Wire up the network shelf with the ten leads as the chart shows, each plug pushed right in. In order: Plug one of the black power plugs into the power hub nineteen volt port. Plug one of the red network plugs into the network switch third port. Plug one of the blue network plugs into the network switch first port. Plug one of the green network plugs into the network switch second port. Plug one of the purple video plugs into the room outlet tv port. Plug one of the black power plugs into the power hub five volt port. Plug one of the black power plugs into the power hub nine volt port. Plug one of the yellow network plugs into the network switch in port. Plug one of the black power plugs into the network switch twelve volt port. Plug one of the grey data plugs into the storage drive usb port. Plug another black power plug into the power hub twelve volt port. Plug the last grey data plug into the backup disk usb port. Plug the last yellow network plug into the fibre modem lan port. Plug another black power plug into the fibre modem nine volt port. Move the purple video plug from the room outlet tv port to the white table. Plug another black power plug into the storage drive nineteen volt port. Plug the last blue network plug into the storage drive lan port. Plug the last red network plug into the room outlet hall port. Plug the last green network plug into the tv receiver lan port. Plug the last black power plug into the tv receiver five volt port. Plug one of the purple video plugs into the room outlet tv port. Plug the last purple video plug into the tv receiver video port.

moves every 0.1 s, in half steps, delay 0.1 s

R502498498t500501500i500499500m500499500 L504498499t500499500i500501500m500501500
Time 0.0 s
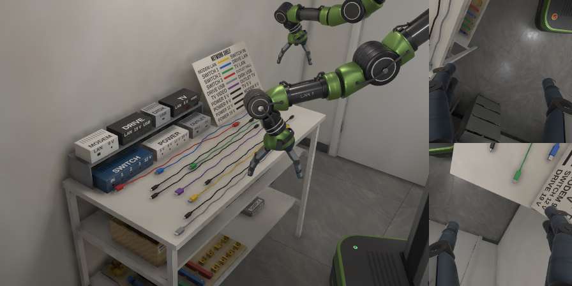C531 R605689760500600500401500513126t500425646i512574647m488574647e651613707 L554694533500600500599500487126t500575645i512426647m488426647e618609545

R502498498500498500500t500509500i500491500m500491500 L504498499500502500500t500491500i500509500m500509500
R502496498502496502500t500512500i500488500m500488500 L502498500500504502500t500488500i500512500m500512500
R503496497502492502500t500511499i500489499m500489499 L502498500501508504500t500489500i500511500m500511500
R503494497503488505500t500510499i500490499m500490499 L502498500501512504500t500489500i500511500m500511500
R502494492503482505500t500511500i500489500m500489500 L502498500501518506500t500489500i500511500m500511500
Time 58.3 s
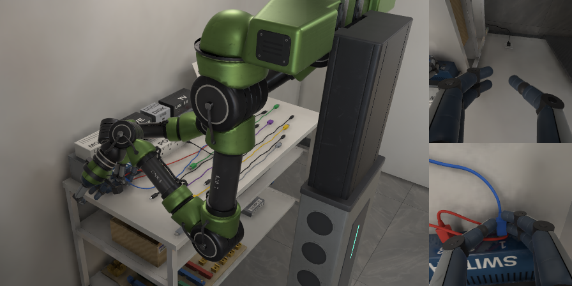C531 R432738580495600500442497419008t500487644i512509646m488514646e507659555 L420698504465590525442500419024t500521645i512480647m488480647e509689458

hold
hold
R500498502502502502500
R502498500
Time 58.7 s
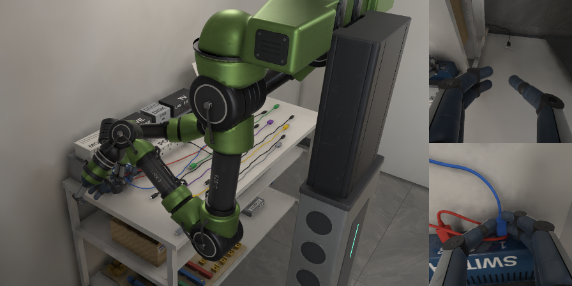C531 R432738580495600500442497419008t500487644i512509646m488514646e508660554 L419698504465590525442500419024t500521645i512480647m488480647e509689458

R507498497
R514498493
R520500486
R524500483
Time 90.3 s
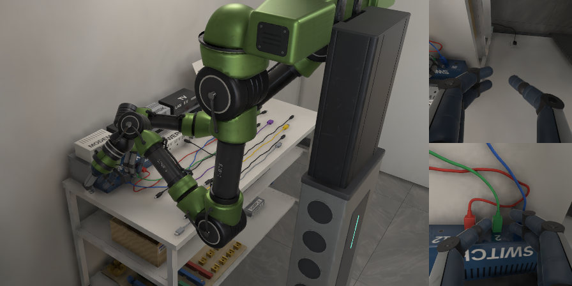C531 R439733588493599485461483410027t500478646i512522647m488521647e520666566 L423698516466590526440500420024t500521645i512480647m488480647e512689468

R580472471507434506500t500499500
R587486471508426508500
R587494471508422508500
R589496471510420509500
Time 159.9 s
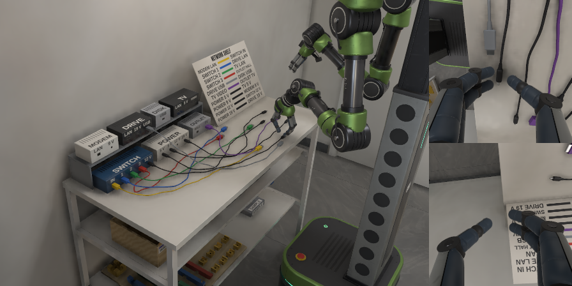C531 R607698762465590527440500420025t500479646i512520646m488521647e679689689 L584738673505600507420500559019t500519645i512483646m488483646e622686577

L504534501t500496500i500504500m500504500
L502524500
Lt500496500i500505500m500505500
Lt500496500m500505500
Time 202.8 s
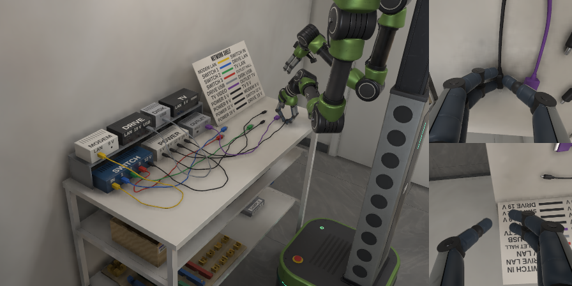C531 R600698758464590526442500419025t500479646i512520646m488521647e673689687 L593741709505600507417500555006t500511644i512488645m488488646e610688609

L512444464500480500500t500489495i500509497m500510496
L520442441500470500500
L525452428500462500500t500488495i500510496
L523466434500464500500t500486494i500512495m500512495
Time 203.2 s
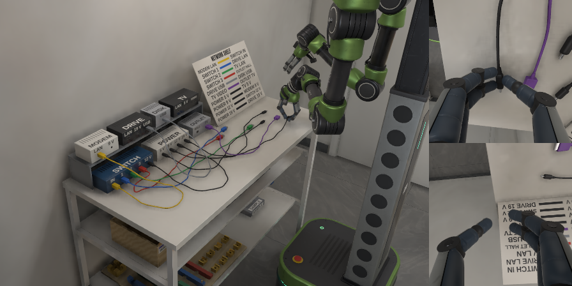C531 R600698758464590526442500419025t500479646i512520646m488521647e673689687 L595734703504600508411500546006t500511644i512487646m488488646e611688604

L518478449500472500500t500485493i500513495m500513495
L511488468500482500500t500484492i500514494m500514494
L506494483t500486494i500512495m500512495
Lt500489496i500509497m500510496
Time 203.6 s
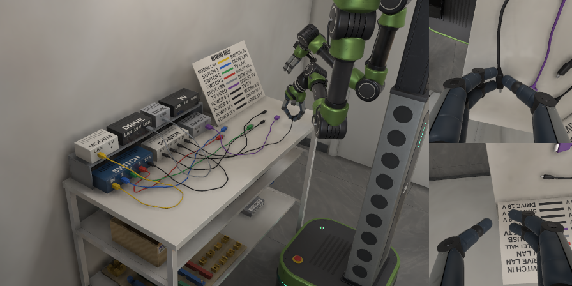C531 R600698758464590526442500419025t500479646i512520646m488521647e673689687 L598731696503600509406500533006t500511644i512487646m488488646e611689600

hold
hold
Li500510496
B500501500
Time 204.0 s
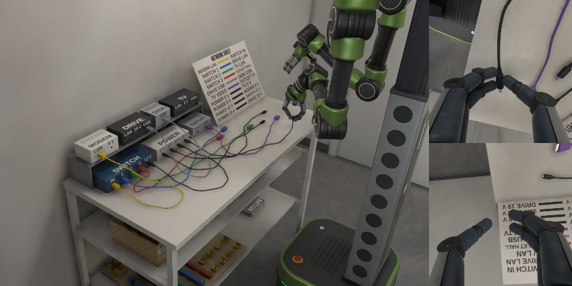C531 R600698758464590526442500419025t500479646i512520646m488521647e673689687 L598730695503600508405500532006t500511645i512487646m488488646e611689600

B500508500
B501520500
B501534500
B501547500
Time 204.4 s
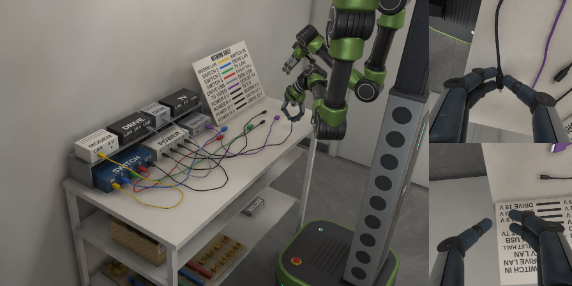C531 R596698753464590526442500419025t500479646i512520646m488521647e668689681 L594730690502600508405500532006t500511645i512487646m488488646e606689594

B501556500
B501561500
B501560500
B501556500
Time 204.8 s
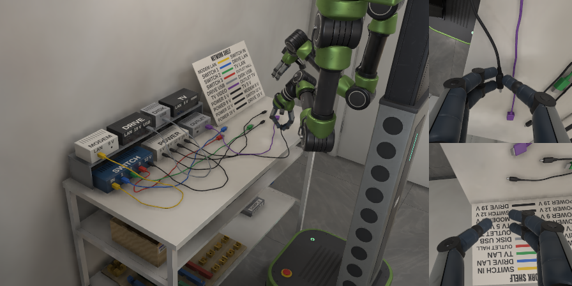C531 R580698731464590526442501419025t500479646i512520646m488521647e653689661 L578730669503600509405500532006t500511645i512487646m488488646e591689574

B501549500
B501538500
B501525500
hold
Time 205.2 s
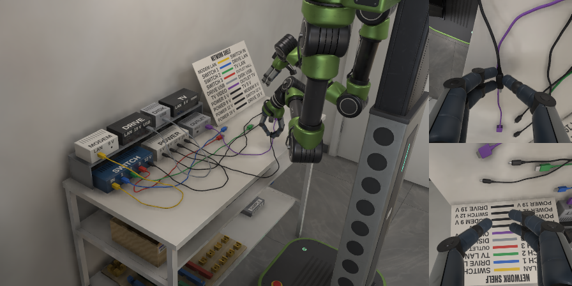C531 R569698717464590526442501419025t500479646i512520646m488521647e643689647 L567730655503600509405500532006t500511645i512487646m488488646e581689560

hold
hold
B500501500
L494498488500496500500
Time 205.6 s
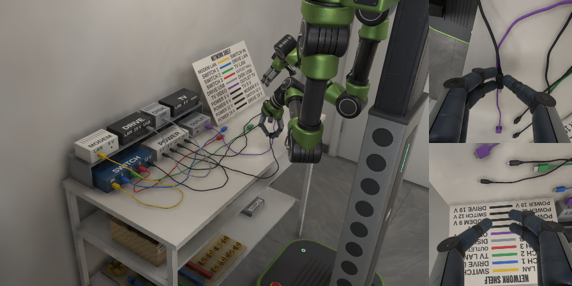C531 R570698719464590526442500419025t500479646i512520646m488521647e643689647 L568730656502600508405500532006t500511645i512487646m488488646e581689560

L486496470500488498500
L472496444500476500500
L457498410500464500500
L441498382498456502500
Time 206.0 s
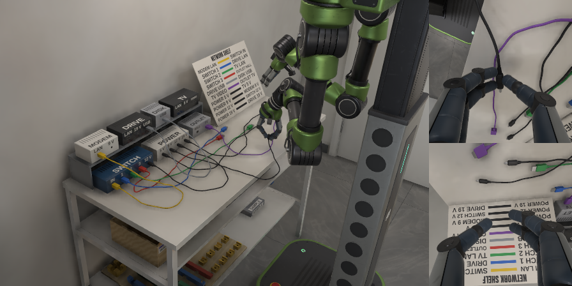C531 R569698717464590526442500419025t500479646i512520646m488521647e643689647 L564730649502600509402500522006t500511645i512487646m488488646e581689555

L427498360498450502500
L416496356500446502500t500488494i500512495m500511495
L406496355502442502500t500486493i500513494m500513494
L401496358503440503500t500484492i500514494m500514494
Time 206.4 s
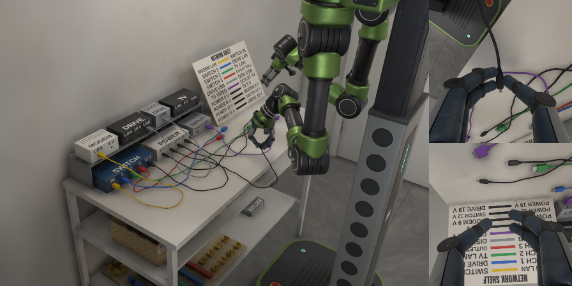C531 R569698717464590526442500419025t500479646i512520646m488521647e643689647 L554730630500600509400500498006t500511645i512487646m488488646e582688543

L398494362503438503500
L398494364503436503500
L397494366503436505500t500485493i500514494
L395494365503436505500
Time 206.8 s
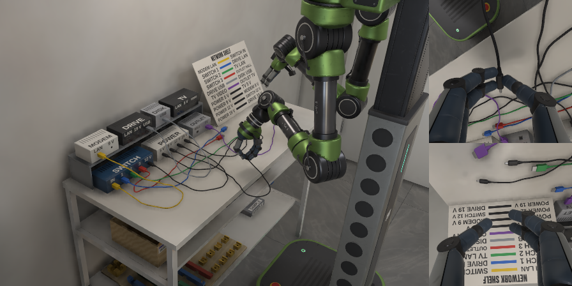C531 R569698717464590526442500419025t500479646i512520646m488521647e643689647 L538729608496599510406500465005t500511644i512487646m488489646e590685531

L395492365503436505500
L391492366503438505500
L385490375503440503500
L372484395502450502500
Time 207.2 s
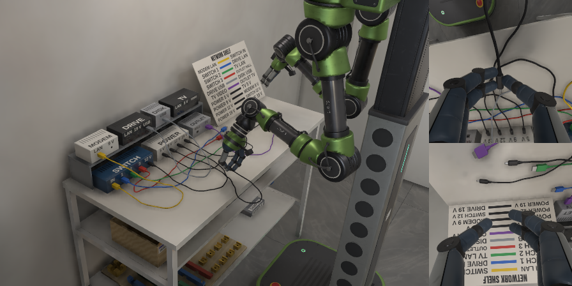C531 R569698717464590526442500419025t500479646i512520646m488521647e643689647 L519728585491599511426501433005t500511644i512487646m488489646e603684537

L357476426502462500500
L345470461500476498500
L336464491501490496500
L333460513499500494500
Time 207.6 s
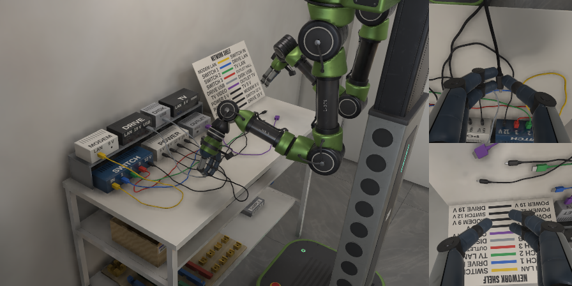C531 R569698717464590526442500419025t500479646i512520646m488521647e643689647 L500725576490599511438502422005t500511644i512488646m488489646e596687548

L333456523499506494500
L335454530502508492500
L337452531502508492500
L337454533502508492500
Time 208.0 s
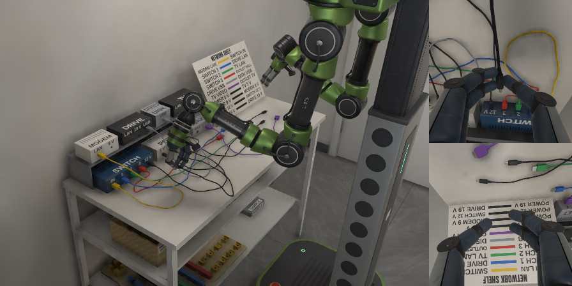C531 R569698717464590526442500419025t500479646i512520646m488521647e643689647 L470718581496599511436506424005t500511644i512488646m488489646e562687561

L337454533501508494500
L339454533501508494500
L341456533503508495500
L353466534503508495500
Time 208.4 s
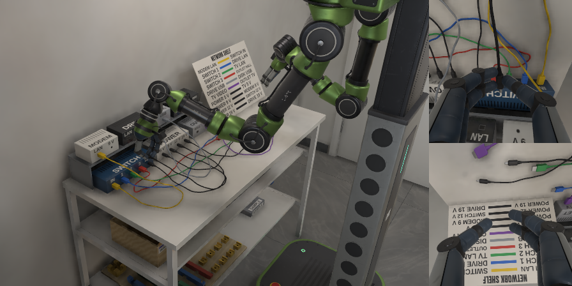C531 R569698717464590526442500419025t500479646i512520646m488521647e643689646 L444712585501599512433510427005t500511644i512488646m488489646e536677568

L379486536
L412504535
L444514528
L468514522
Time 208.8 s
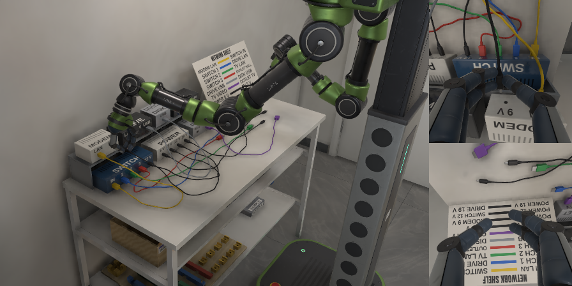C531 R569698717464590526442500419025t500479646i512520646m488521647e643689646 L429711590504599513431512428005t500511644i512488646m488489646e522667572

hold
Lt500490496i500511495m500511496
Lt500491497m500510496
Li500510496
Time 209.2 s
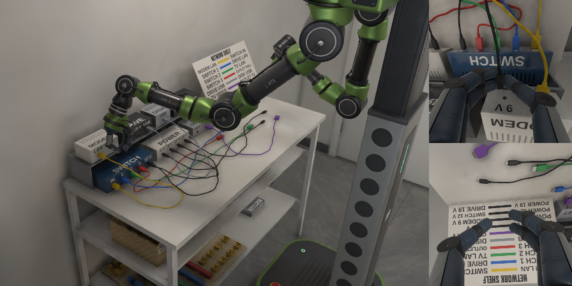C531 R569698717464590526442500419025t500479646i512520646m488521647e643689646 L426712592503599513431512428006t500511645i512488645m488489646e519663573

Lt500490496
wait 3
L504498501
hold
hold
L502496500
L498496500498502502500
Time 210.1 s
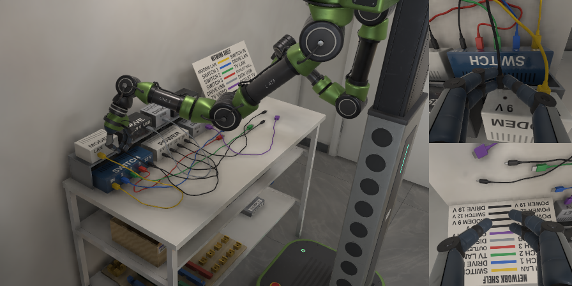C531 R569698717464590526442500419025t500479646i512520646m488521647e643689646 L426712592503599513431512428006t500512645i512488645m488489646e519664573

L494496499495502503500
L490496498495502505500
L490496498497500505500
L491496502497500505500
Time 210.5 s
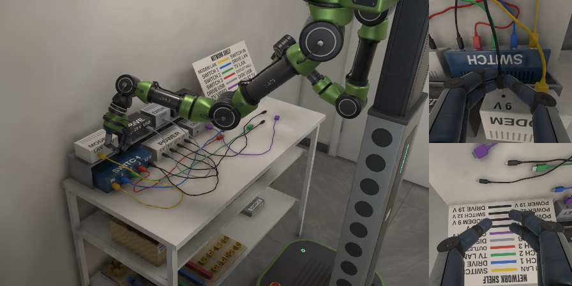C531 R569698717464590526442500419025t500479646i512520646m488521647e643689646 L424712592501599511430509429006t500512645i512488645m488489646e519663574

L491496504
L492498506
L490498506
L492498508
